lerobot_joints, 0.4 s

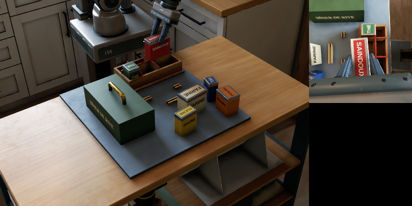R joints -85 35 -83 123 11 51 79, 435 35 205, 6 -43 -90, -99 -13 0, 39. Torso joints 547. Base. Camera 1726 -684 1015, -70 38 -60, 49 87 -3
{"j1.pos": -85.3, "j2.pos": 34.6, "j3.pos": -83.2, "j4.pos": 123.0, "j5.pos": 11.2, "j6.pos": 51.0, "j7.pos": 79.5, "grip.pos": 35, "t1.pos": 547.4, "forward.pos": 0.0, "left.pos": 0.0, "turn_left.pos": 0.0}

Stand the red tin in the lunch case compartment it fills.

{"j1.pos": -104.1, "j2.pos": 36.7, "j3.pos": -92.8, "j4.pos": 130.5, "j5.pos": 13.2, "j6.pos": 55.3, "j7.pos": 87.4, "grip.pos": 24, "t1.pos": 547.3, "forward.pos": 0.1, "left.pos": 0.0, "turn_left.pos": 0.0}
